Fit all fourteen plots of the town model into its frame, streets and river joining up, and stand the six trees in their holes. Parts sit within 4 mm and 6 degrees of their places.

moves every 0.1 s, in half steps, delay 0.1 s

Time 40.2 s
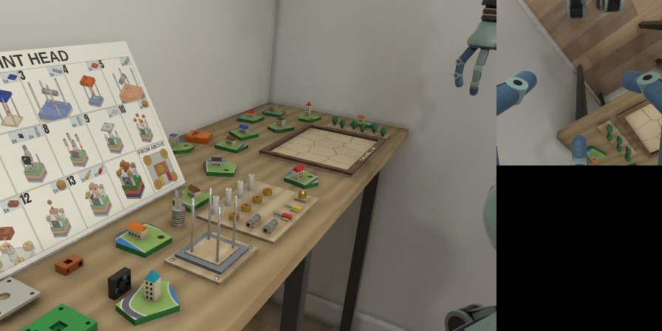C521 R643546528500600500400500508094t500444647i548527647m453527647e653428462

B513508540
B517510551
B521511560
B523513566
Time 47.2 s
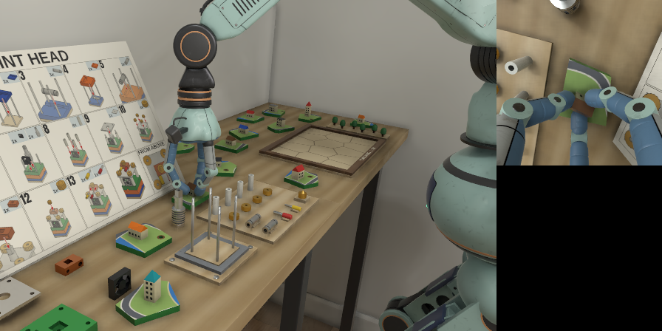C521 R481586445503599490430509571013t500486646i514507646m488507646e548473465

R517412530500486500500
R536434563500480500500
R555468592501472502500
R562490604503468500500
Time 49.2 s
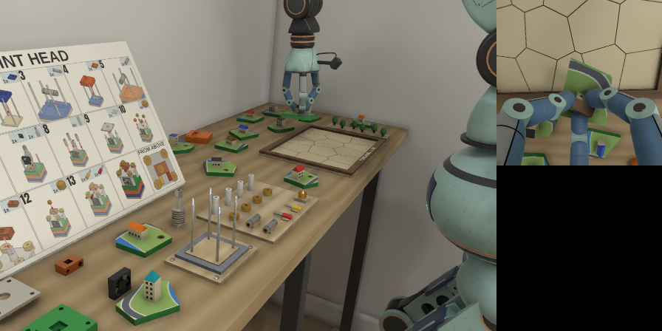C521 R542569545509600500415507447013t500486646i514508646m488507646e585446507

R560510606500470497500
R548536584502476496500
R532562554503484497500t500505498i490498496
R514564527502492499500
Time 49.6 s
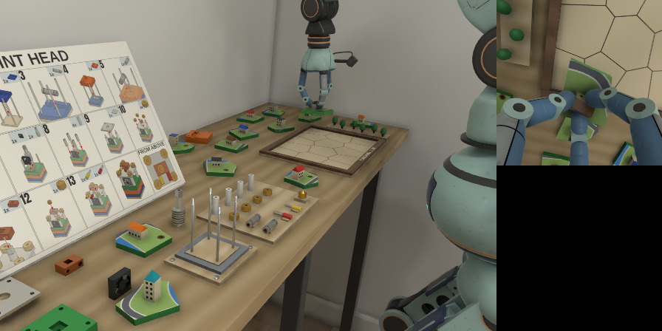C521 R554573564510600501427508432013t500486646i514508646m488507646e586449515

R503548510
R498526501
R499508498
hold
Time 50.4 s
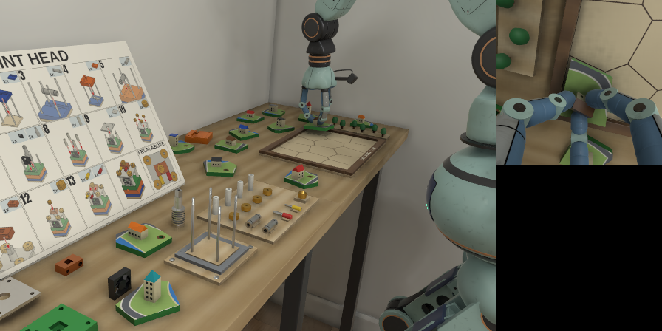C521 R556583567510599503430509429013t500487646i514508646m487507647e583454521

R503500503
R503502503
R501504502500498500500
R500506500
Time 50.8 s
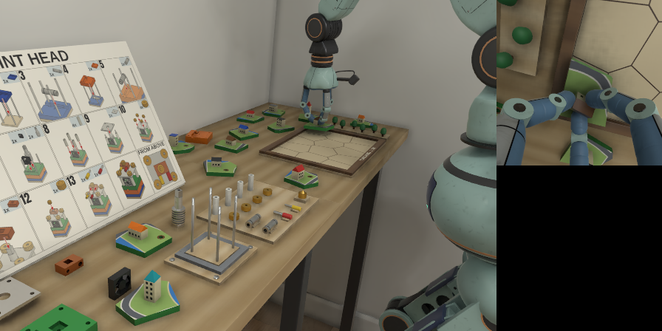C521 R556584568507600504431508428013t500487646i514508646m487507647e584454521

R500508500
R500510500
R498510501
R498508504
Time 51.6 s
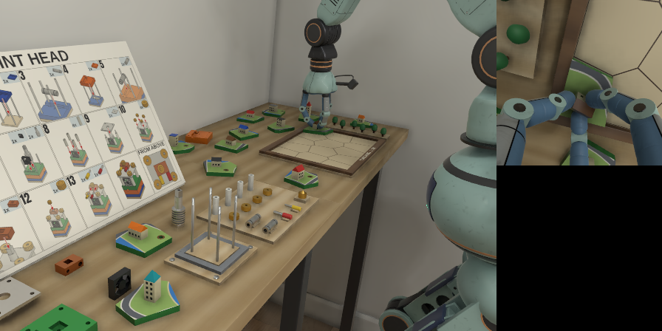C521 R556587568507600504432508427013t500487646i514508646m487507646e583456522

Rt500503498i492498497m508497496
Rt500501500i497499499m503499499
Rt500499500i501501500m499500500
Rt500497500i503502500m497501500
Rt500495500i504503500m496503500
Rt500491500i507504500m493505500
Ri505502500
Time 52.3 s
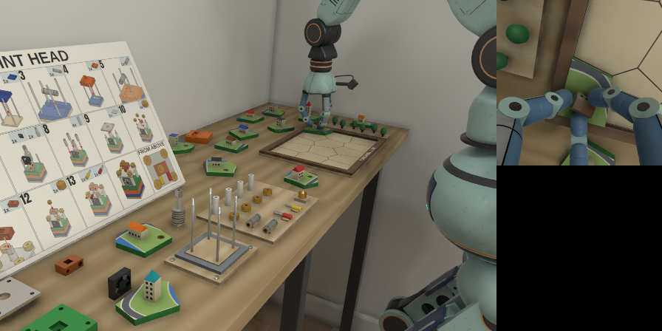C521 R556587568507600504432508427021t500482646i517511646m484509647e583456522

Ri503501500m497502500
R500496500
R500476500
R499452498
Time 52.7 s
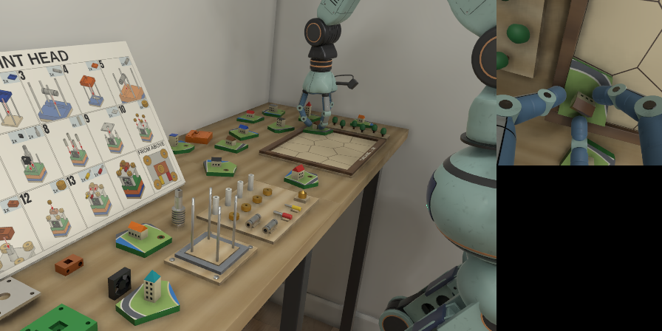C521 R556585569507600504432508427032t500476646i521512646m479512647e584455521

R484428487498498501500
R464418472498494501500
R434442448498490501500
R409472427498488501500
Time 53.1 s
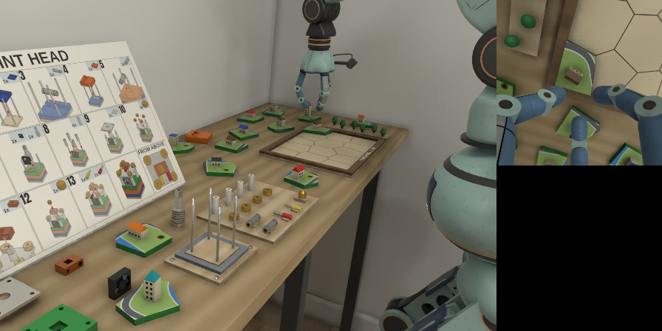C521 R548570562506600504435507425032t500476646i521512646m479512647e586448512

R399492420497486500500
R397498419496486501500
R397500419497484503500
R397498419498482504500
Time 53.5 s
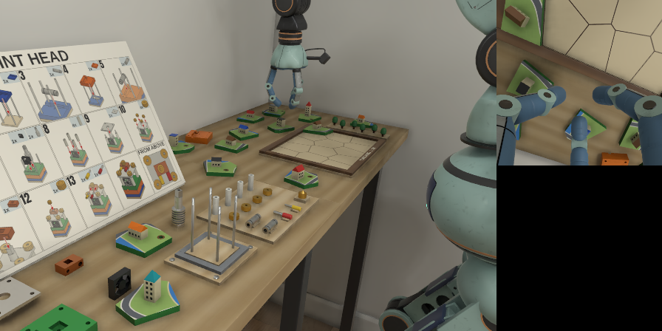C521 R525568545506600503443506418032t500476646i521512646m479512647e577450506

R397498419497482503500
R399498420497484503500
R396500420497484505500
R397500419497482505500
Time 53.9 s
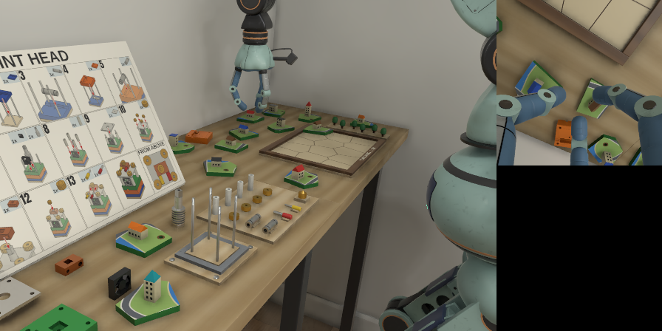C521 R502568527503600502454503411032t500476646i521512646m479512647e567456499

R397498419497482503500
R399498420497484503500
R399498420498486504500
R397498419498486504500
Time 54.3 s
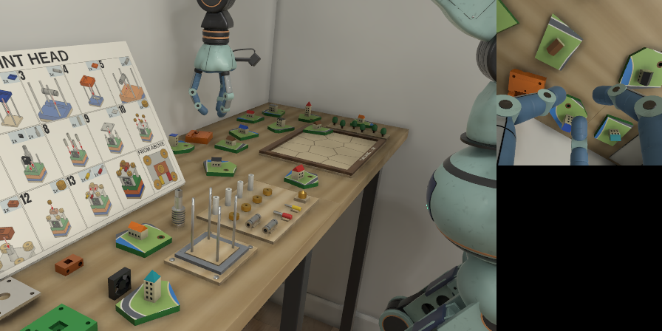C521 R479567509502600501466502406032t500476646i521512646m479512647e555467492

R403498422498488504500
R412500430498490504500
R431500448
R455500464498496501500
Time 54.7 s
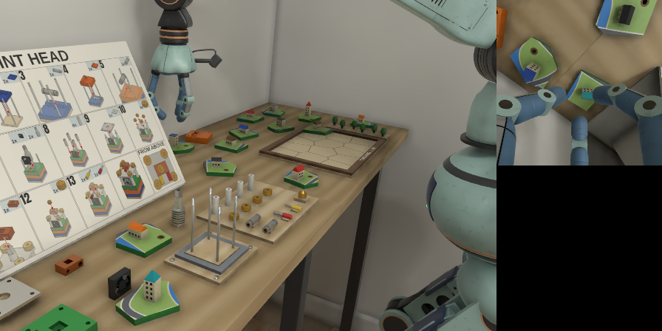C521 R460567494500600500473500404032t500476646i521512646m479512647e544482485

R478500482
hold
hold
hold
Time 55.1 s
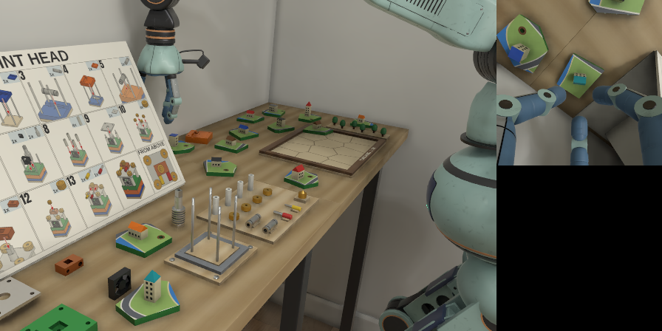C521 R458567492500600500474500403032t500476646i521512646m479512647e542486484

hold
R497510500498510501500
R496522498497524503500
R494534499494540502500
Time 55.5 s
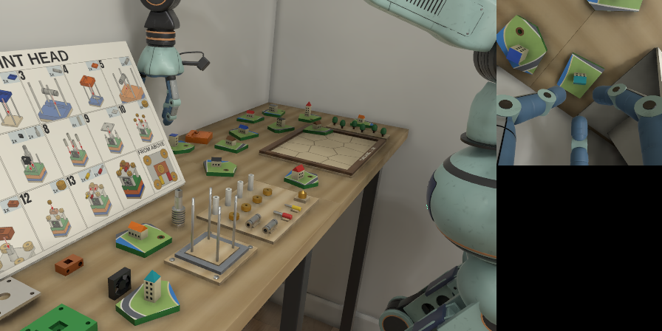C521 R457569492499600499469499405032t500476646i521512646m479512647e542486484

R494542499491554502500
R495546497491562502500
R495546497490562500500
R495546497493546501500
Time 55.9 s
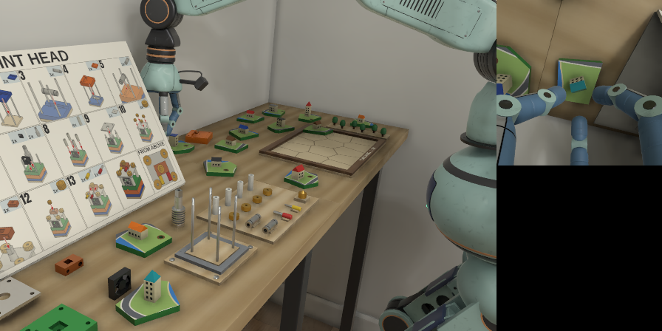C521 R456579491496600493429492430032t500476646i521512646m479512647e541491486

R497544500496528501500
R500536500496514501500
R500528500
R500514500
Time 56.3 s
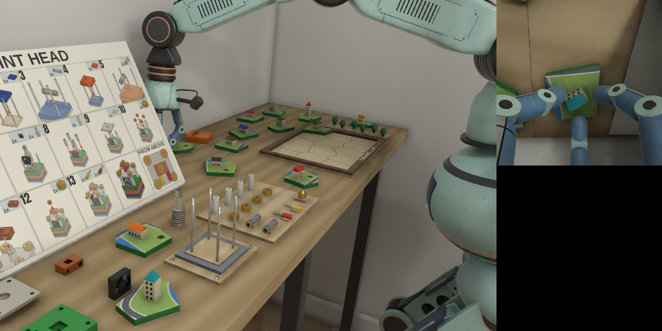C521 R455587491495599491420490441032t500476646i521512646m479512647e539495486

R500504500
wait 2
Rt500504500i496498500m505497500
hold
Rt500504501
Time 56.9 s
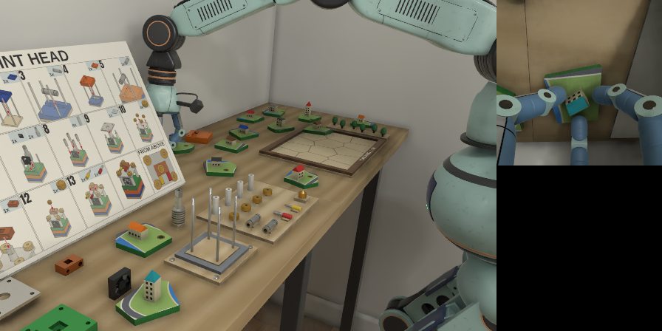C521 R455588491495599491420490440028t500478646i519511646m481511647e539495486

Rt500504500i496498500m505497499
Rt500505500i496498500m505497500
Rt500505500i496498500
Rt500499500i496497500m499500500
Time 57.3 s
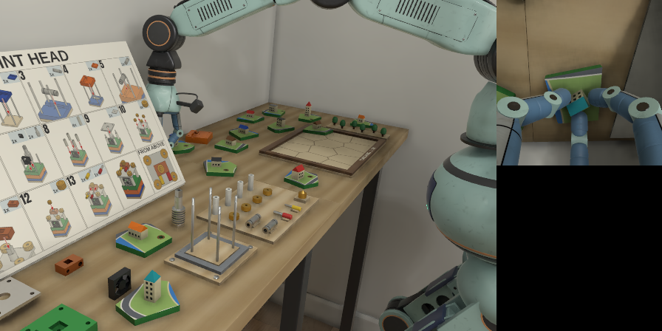C521 R455588491495599491420490440018t500483647i515509646m486508647e539495486

Rt500501499i499499500m502499499
Rt500505498i496497498m506496497
Rt500509497i494496496m510494495
R500490500i493496496
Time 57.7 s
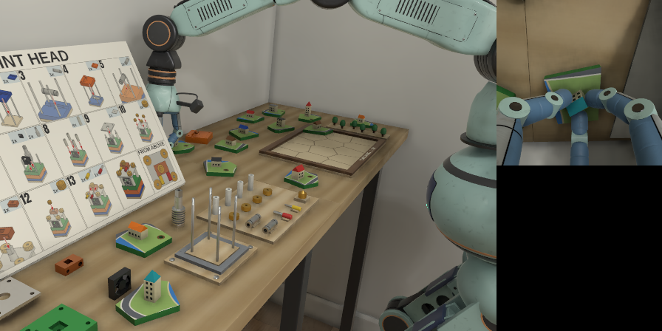C521 R455588491495599491420490440014t500484647i513508646m488508647e539495486

R500468500m509494495
R504442502502506499500
R514418507500516497500m508493496
R537422516500530497500
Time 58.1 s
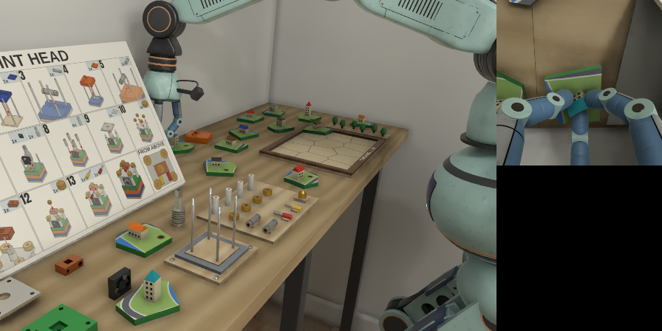C521 R457576491495599491417491445014t500484647i513507646m488508646e542487486

R568450532501542494500
R588474542501550494500
R592492543501554494500t500508496i493496496m509492494
R588498542501556492500
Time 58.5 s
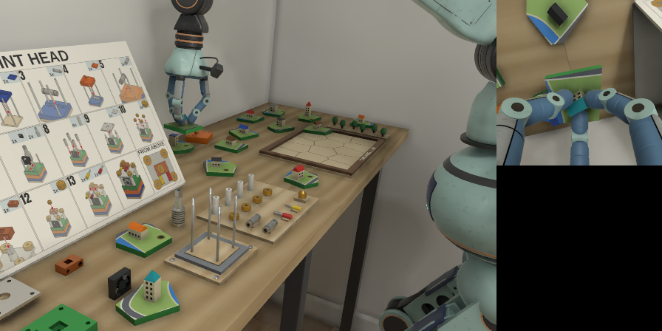C521 R474569499495600493403493479014t500484647i513507646m488508647e554467490

R586500538501558492500
R587500540502562493500i493497497
R584500540502564493500
R581500539502564493500
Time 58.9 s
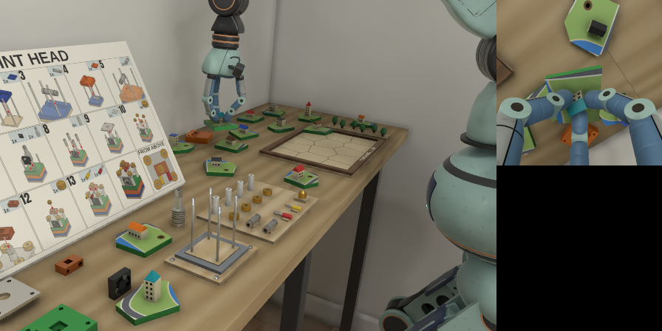C521 R493569508497600496403498525013t500484646i512508646m488507646e564456493

R580500538502564493500
R580500538503566495500
R579500536503566495500
R579500536503566495500
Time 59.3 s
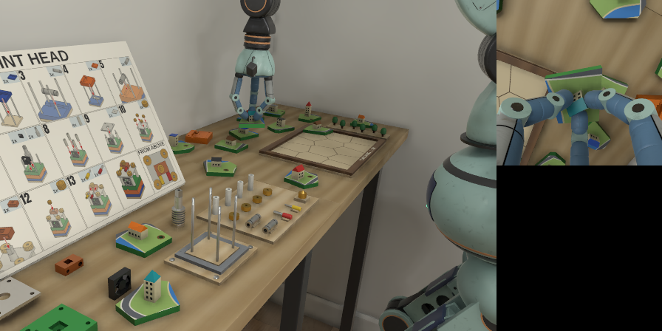C521 R511569516499600499427500568013t500484646i512508646m488507646e573449495

R579500536505566496500
R577500538505566496500
R576500536503566497500
R578500535504566499500
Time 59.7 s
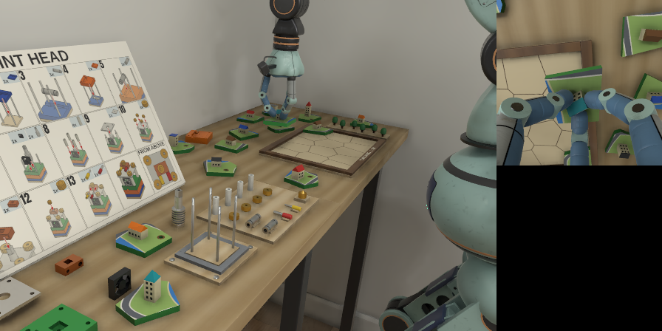C521 R528569524501600501470499595013t500484646i512508646m488507646e582444497

R579500536506564498500m508492495
R580500538506564498500
R580500538506564498500
R580500538506562501500
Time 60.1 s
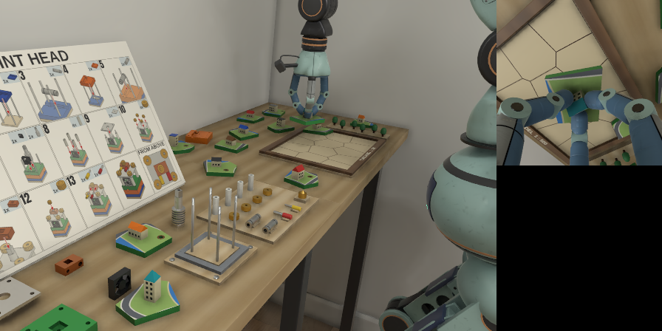C521 R544569532502600504512496599013t500484646i512508646m488507646e588440498

R584498540506562501500
R587498540506560501500
R588500542507558499500
R591502542507554499500
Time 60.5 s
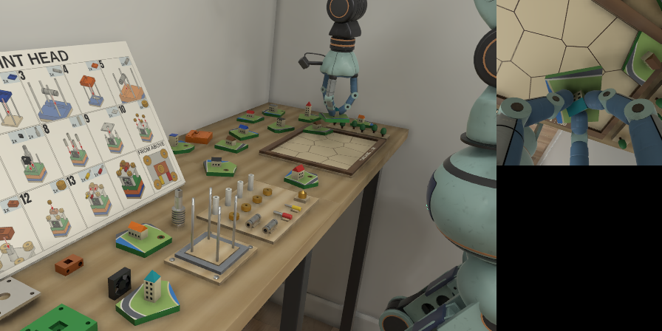C521 R565569542504600507561493579013t500484646i512508646m488507646e598436499

R594506545506552501500
R584524540506546501500
R558552527504534499500
R534564516502520499500
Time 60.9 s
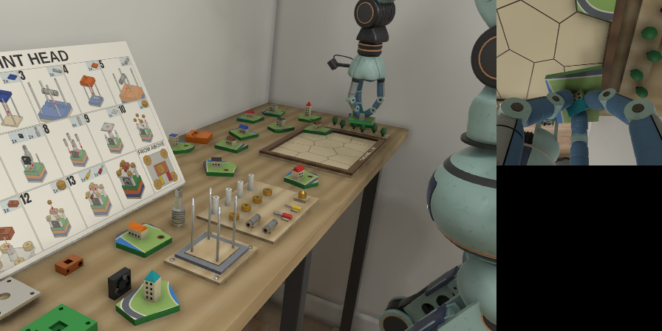C521 R583575549505600508584491554013t500484646i512508646m488507646e600438505

R512556508502508499500i495497497m508491495
R501536502
R499514498
hold
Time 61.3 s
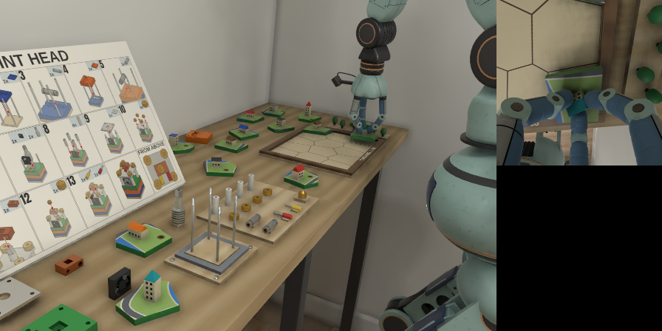C521 R584583550506599509586490551014t500484646i512508645m487507647e596442512

hold
R501500502498500501500
R503500500493498504500
R503500500491498502500
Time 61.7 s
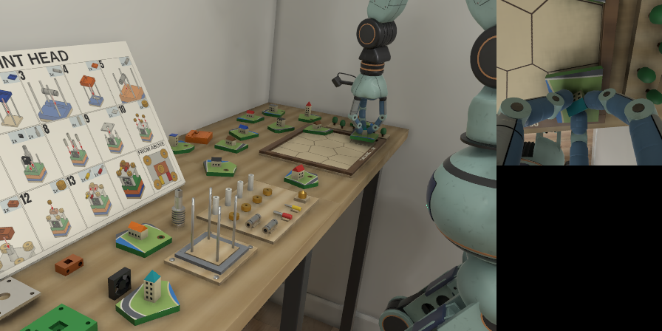C521 R585583550505600508586492551014t500484646i512508645m487507647e597442512

hold
R500502500
R500504500
R500506500
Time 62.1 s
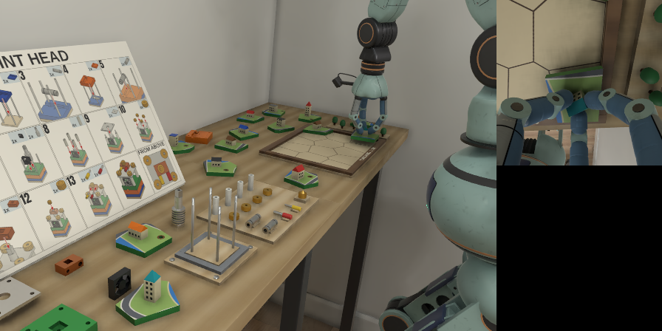C521 R585584550505600505585494552014t500484646i512508645m487507647e597443513

R501510502
R501510502t499508496i496497498
R503508500
R503506500
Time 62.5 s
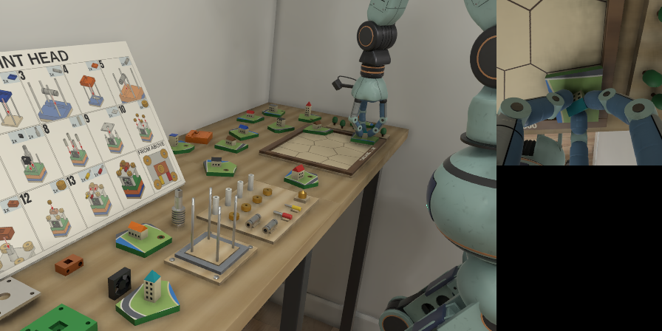C521 R585586551505600505585494552014t500484646i512507645m487507647e596444515

R501506502
R500504500
hold
hold
Rt499506497i497498499m507494496
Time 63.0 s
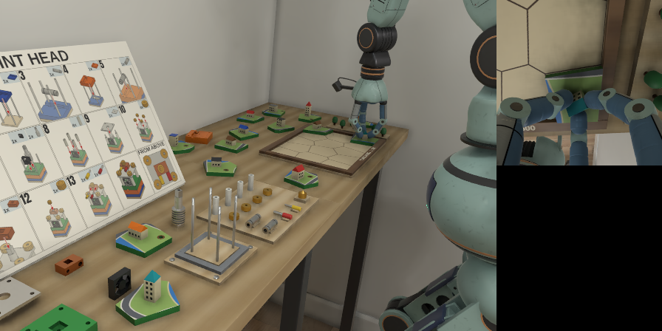C521 R585586551505600505585494552015t500483646i513508646m487507647e596444515

Rt500502499i499499500m502498499
Rt500499500i501501500m499500500
Rt500497500i503502500m497501500
Rt500495500i504503500m495502500
Rt500493500i507504500m492505500
Rt500495500m494504500
Rt500498500i504502501
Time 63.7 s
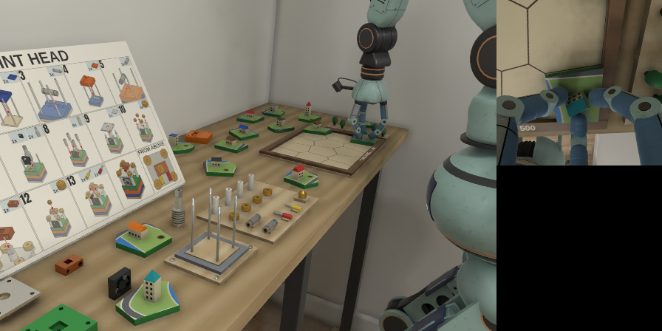C521 R585587551505600505585494552027t500477646i518511646m481510647e596444515

R500496500
R500478500
R499454498500498500500
R491432492498486501500
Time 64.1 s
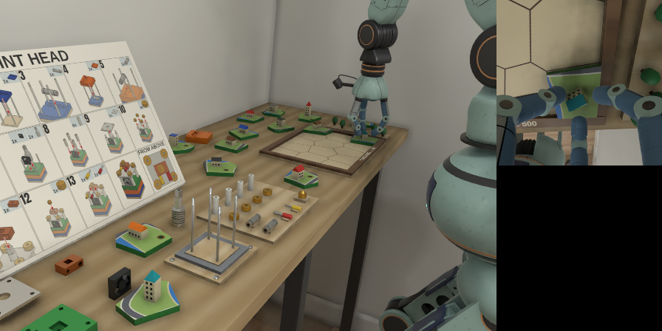C521 R585581550505600505585494552032t500476646i521512647m479512647e598441511

R476422483497470500500
R449442467496456498500
R428470450496448498500
R420488447496442498500
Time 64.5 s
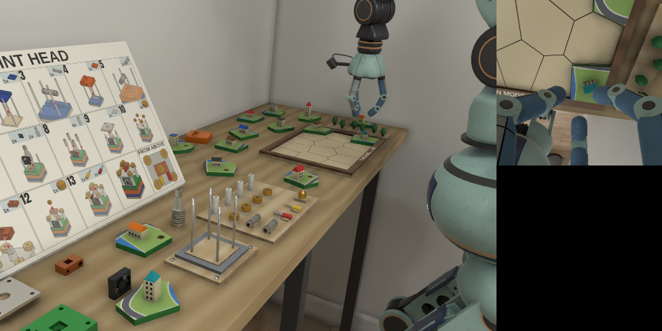C521 R575569543504600504565494575032t500476646i521512647m479512647e601436499

R424496448497438500500
R425500450496436501500
R427500449494436499500
R430500452496434498500
